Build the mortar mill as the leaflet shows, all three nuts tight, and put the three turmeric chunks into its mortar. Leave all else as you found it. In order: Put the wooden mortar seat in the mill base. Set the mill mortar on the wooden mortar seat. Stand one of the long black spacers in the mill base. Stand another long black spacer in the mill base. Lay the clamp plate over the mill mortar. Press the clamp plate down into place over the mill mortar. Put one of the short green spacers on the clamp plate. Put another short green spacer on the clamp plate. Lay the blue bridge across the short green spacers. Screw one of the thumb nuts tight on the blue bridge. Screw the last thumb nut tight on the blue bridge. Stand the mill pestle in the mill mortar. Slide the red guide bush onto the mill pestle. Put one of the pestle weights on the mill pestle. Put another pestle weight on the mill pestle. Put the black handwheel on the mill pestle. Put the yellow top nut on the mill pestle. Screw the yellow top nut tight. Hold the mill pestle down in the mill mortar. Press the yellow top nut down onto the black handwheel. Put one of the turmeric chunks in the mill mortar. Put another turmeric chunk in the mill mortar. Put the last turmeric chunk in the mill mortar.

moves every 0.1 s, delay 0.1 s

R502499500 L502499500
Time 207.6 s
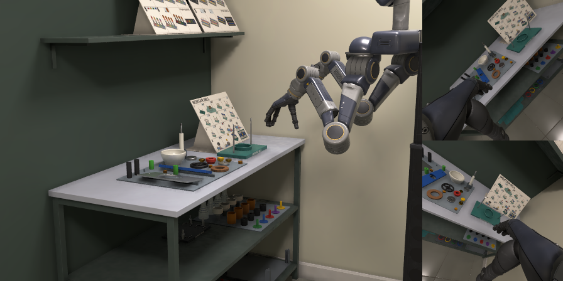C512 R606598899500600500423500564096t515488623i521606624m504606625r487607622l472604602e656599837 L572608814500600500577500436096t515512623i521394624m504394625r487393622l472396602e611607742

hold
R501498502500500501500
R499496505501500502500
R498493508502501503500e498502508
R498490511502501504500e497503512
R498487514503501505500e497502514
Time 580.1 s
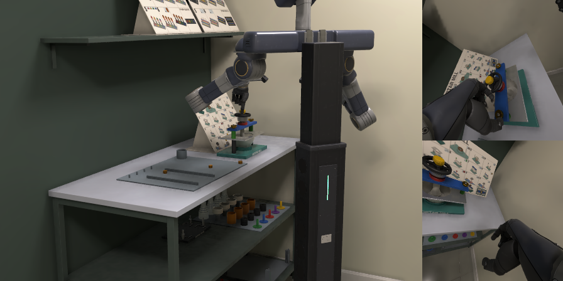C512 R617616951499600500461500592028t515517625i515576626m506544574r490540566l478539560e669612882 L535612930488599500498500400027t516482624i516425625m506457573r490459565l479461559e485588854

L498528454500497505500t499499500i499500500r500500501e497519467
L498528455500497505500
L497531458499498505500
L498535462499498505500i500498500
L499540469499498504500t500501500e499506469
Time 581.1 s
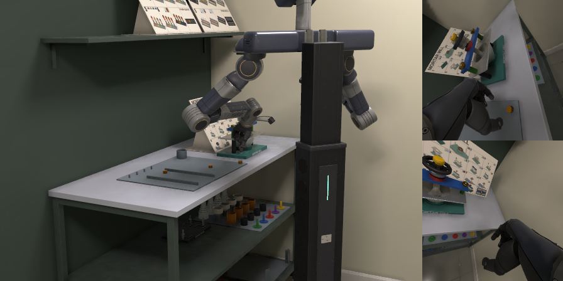C512 R617616951499600500461500592028t515517625i515576626m506544574r490540566l478539560e670612882 L532650895474596498507499400029t515484625i515423625m506457574r490459566l479461560e484601822

L500508499
L500503499
hold
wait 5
L500500500
hold
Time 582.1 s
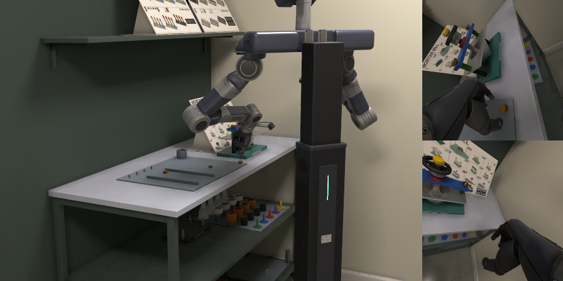C512 R617616951499600500461500592028t515517625i515576626m506544574r490540566l478539560e670612882 L532655894474597498507499400029t515484625i515423625m506457574r490459566l479461560e484602821

hold
hold
L499504499501500500500t500494500i500505500
L499510500
L499512500i500505500
L500512499t500495500i500505500
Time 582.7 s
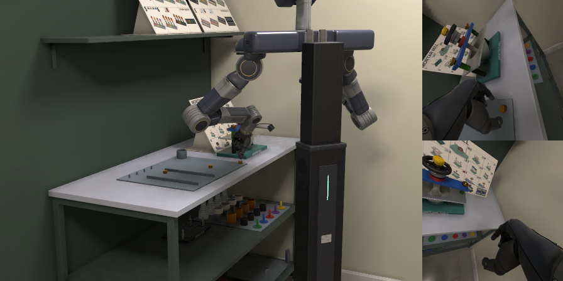C512 R617616951499600500461500592028t515517625i515576626m506544574r490540566l478539560e670612882 L532657895474597498507500400023t515480625i515426625m506457574r490459566l479461560e484602821

L500511499t500496500i500505500
L500509499t500495500i500505500
L500506499501500500500t500495500i500505500
L500503499t500495500i500505500
Lt500495500i500505500
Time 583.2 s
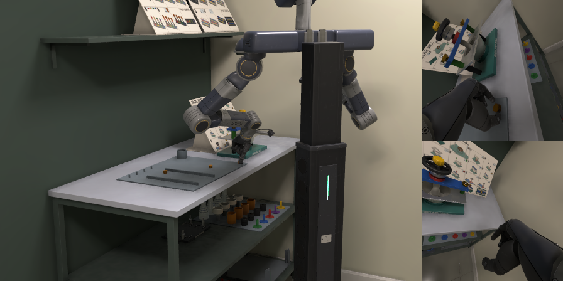C512 R617616951499600500461500592028t515517625i515576626m506544574r490540566l478539560e670612882 L532663895474597499507500400014t515473625i515433625m506457574r490459566l479461560e485603820

Lt500495500i500505500
Lt500495500i500505500
Lt500495500i500505500
Lt500497499i500503499
Lt501492497i501508497m500500498r500500498l500500498
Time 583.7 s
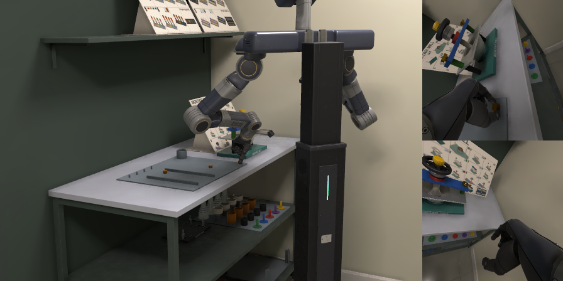C512 R617616951499600500461500592028t515517625i515576626m506544574r490540566l478539560e670612882 L532663895474597499507501400005t515467625i515438626m506457574r490459566l479461560e485603820

Lt501487495i502513495m500500497r500500497l501500497
Lt501485495i502514495m500500497
Lm500500497r500500497l501499497
Lm500500497r500500497
L500497499t502486496m500500497l500500498
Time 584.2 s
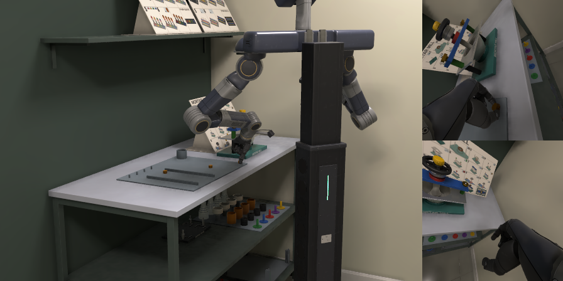C512 R617616951499600500461500592028t515517625i515576626m506544574r490540566l478539560e670612882 L532663895474597499507501400003t514466624i516440625m506456571r490459563l479461557e485603820

L500487499m500500497r500500497l500500498
L500475499
L501462499m500500497r500500497l500499498
L501453499
L500449498m500500497r499499498l500499498e496495511
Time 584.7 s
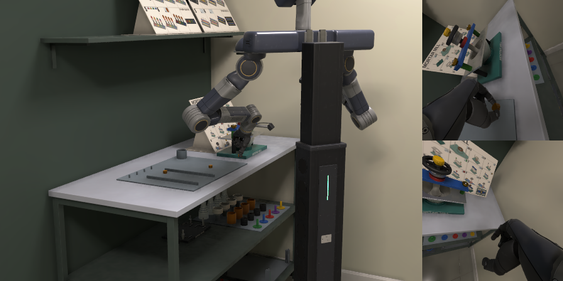C512 R617616951499600500461500592028t515517625i515576626m506544574r490540566l478539560e670612882 L532653895474597499507501400003t514466624i516440625m506456567r491460559l479460554e484601821

L499449500500501500500
L498455511501503497500
L496463523502504493500m500499498r500499499l500499499
L494473534503506489500
L491481543505508487500e492490504
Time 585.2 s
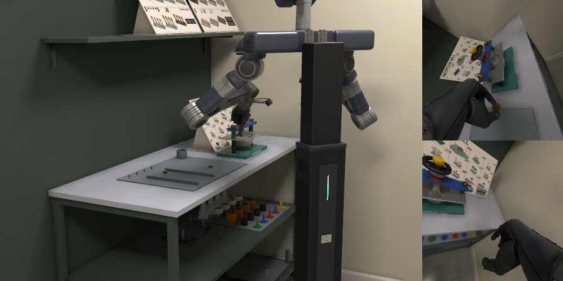C512 R617616951499600500461500592028t515517625i515576626m506544574r490540566l478539560e670612882 L531627900479598501503502400003t514466624i516440625m506456564r490459557l478459552e482599827

L490484547506509486500r500499499e492488505
L490484548506509485500e494489508
L490484548506509485500e495490512
L490485548506509486500e496490516
L490485548506509485500e499490520
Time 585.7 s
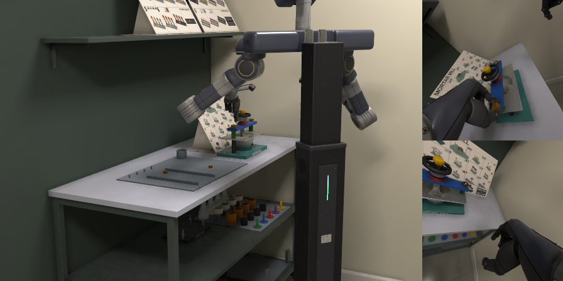C512 R617616951499600500461500592028t515517625i515576626m506544574r490540566l478539560e670612882 L527618926507599511488512401004t514466624i516440625m506455562r490457556l478458551e479593832

L490486548506508485500e502491524
L489486549507508485500
L489489547507508486500
L492506537505506489500
L495525525503504493500
